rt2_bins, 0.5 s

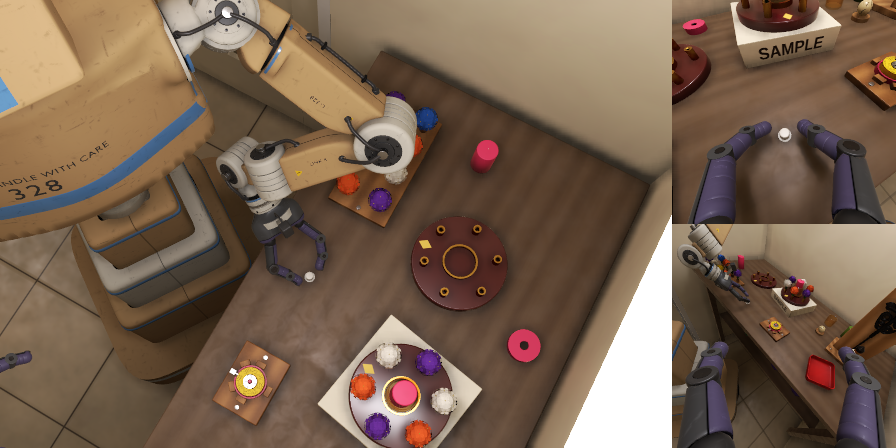R 361 -210 285, 29 83 -48, 95 -20 23, 126, tips 0 -74 146, 0 74 147. L 316 246 37, 77 10 -63, 13 -99 1, 29, tips 0 24 146, 0 -22 146. Base. Camera 608 156 1422, -24 12 -96, 46 89 0

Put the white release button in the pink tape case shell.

0 128 128 128 128 128 128 0 128 128 128 128 128 128 128 128 113 129 129 128 216 128 123 128 128 131 129 128 128 128
